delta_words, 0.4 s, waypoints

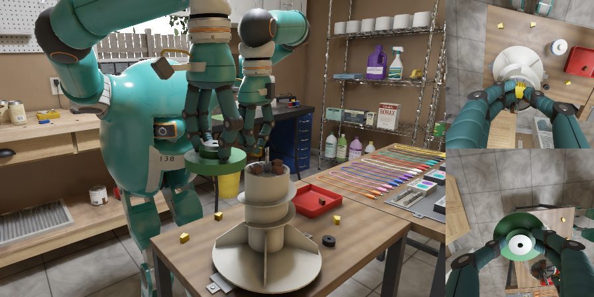R -18 126 432, -1 100 1, -56 -1 83, 39, tips 0 -29 144, 12 26 145, -12 29 146. L 68 181 618, 0 100 1, 72 -1 70, 10, tips 0 14 146, 12 -14 147, -12 -12 147. Base. Camera 459, -1 29 96, 100 3 0

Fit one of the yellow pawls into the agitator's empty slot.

R left 1 up 1 close 15t500527491i500480493m500475492 L down 6 tipaway 0 close 10t500492497i500507498m500506498 B500500500
